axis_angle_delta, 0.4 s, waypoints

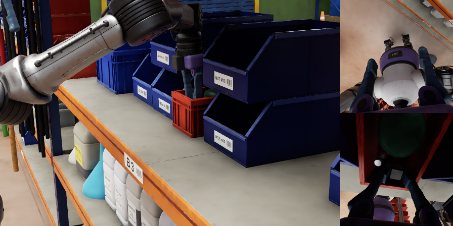R 455 -523 85, 1 -7 -100, -72 -69 4, 26. L 305 -48 280, 0 0 -100, 0 -100 0, 100. Camera -739 -949 405, 89 37 -27, 38 -93 -2

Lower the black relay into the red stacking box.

right position: -0.1 0.3 -3.7; gripper: 0.0
left position: 0.0 0.0 0.0
